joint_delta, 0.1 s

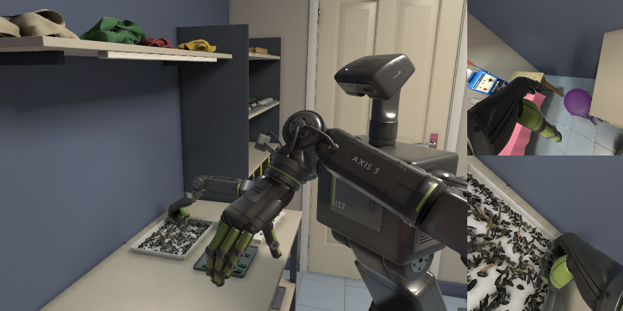R joints -4 53 43 49 51 -53 -19, 285 -791 1, 1 0 -100, 75 -66 0, 0, tips 18 38 106, 19 53 107, 6 43 71, -10 40 63, -21 40 57. L joints 102 40 -73 110 72 -96 66, 489 133 362, 0 0 -100, -100 0 0, 96, tips 15 12 123, 21 -106 124, 4 -106 125, -13 -107 122, -28 -104 102. Torso joints 458. Base. Camera 748 575 662, -46 -85 -24, -88 48 -1

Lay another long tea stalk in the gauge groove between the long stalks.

R483509514531498475521500t500502499i500497499m500500498r500500498l500500498 L500501500500500500500500 B500500500
